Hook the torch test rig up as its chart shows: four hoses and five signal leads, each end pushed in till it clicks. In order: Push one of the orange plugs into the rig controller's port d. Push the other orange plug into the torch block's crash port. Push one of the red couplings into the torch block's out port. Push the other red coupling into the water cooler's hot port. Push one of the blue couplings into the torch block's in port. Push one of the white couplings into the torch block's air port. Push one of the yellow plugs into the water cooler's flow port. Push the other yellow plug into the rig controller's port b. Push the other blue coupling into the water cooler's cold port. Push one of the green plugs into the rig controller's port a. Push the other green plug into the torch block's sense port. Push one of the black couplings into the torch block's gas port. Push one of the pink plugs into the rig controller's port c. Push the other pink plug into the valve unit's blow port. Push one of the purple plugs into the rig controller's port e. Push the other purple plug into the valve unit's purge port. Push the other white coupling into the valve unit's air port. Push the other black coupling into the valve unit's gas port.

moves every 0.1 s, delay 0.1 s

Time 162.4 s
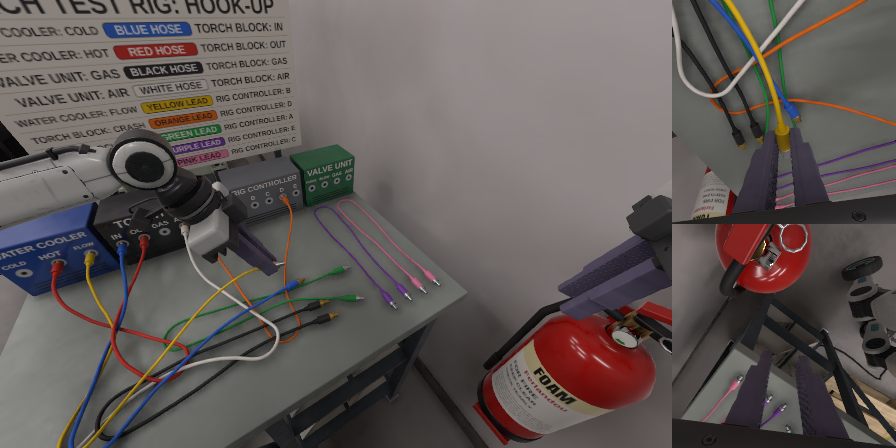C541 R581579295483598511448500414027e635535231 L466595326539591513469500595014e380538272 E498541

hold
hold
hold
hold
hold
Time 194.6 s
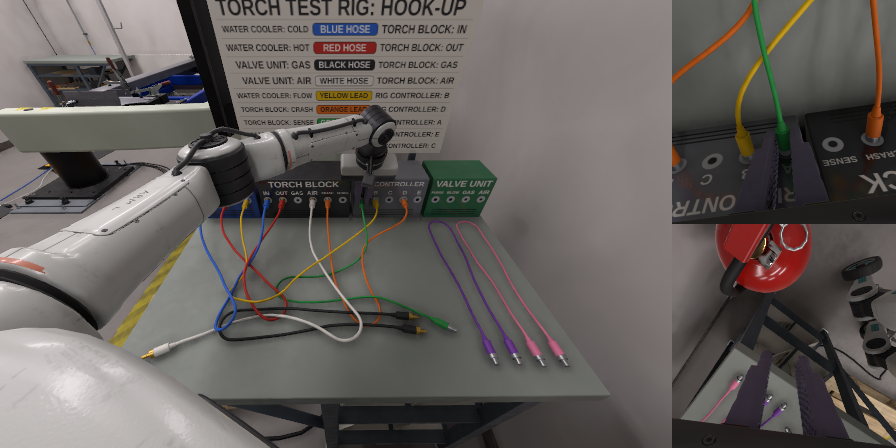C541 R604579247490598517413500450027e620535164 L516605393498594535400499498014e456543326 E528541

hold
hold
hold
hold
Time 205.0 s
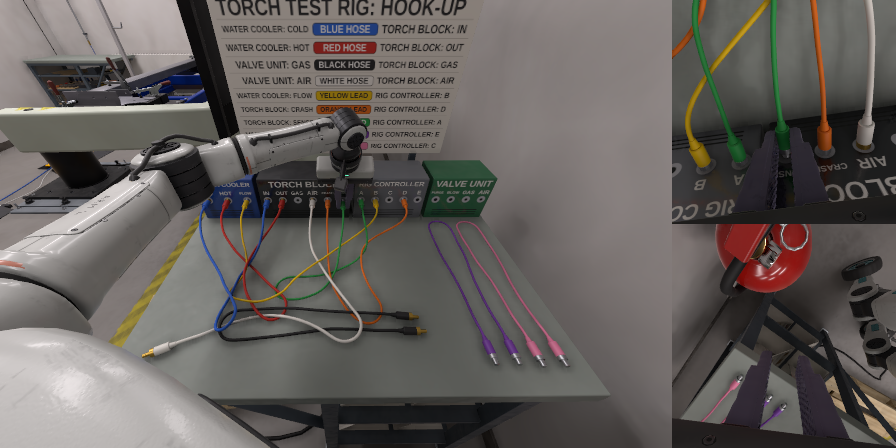C541 R604579247490598517413500450027e620535164 L503605391499593536400500499014e440545328 E528541

L500500508
L500500509
L501500511
L500500512
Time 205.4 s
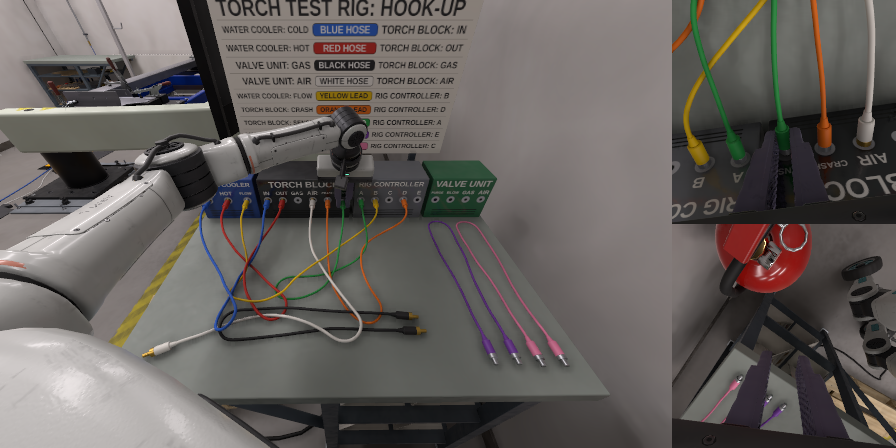C541 R604579247490598518413500450027e620535164 L503605392499594535400499499014e442545328 E528541

L500500513
L500500512
L500500515
L500500517
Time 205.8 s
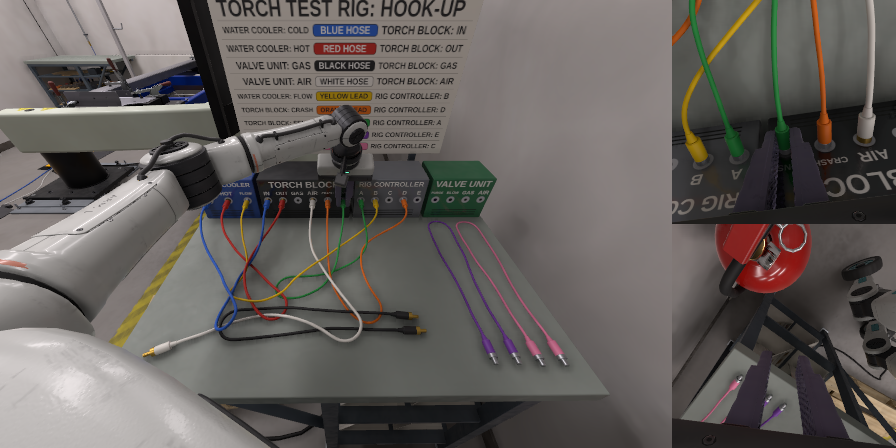C541 R604579247490598518413500450027e620535164 L503605394499594534400499499014e443545328 E528541

L500502502500500500500
hold
hold
hold
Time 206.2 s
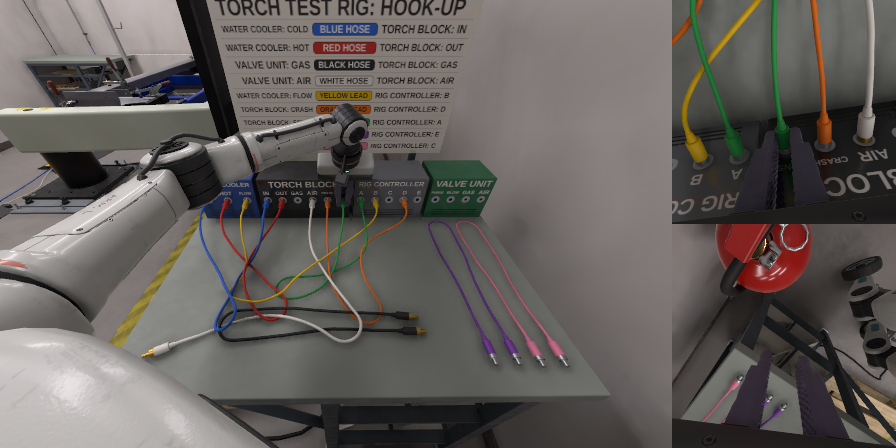C541 R604579247490598517413500450027e620535164 L503605393498594534400499499014e443545328 E528541

hold
hold
L500502500
L500502499
L500502498
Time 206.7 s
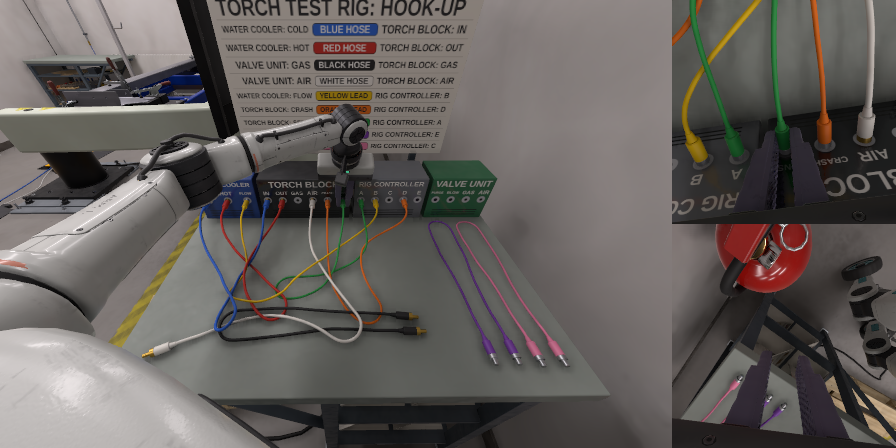C541 R604579247490598517413500450027e620535164 L503605393499594534400499499014e442545328 E528541

hold
hold
L500500500500500500500
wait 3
L500500500500500500513
hold
hold
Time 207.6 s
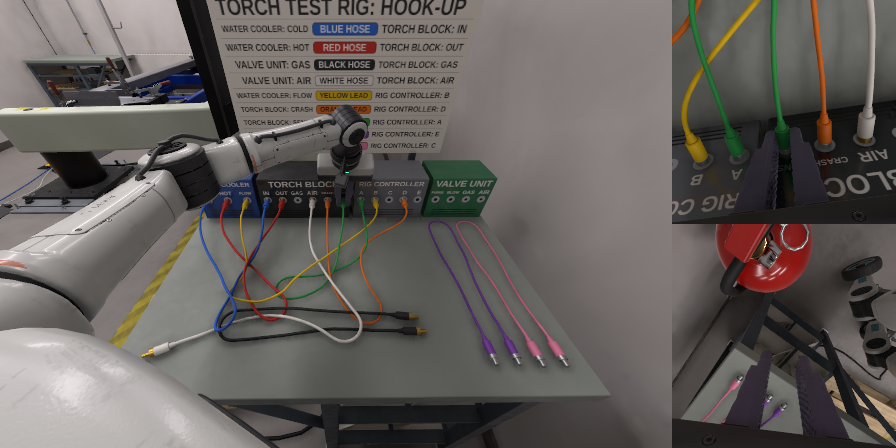C541 R604579247490598517413500450027e620535164 L503605393499594535400499499014e442545327 E528541

hold
hold
hold
L500494497499500500500
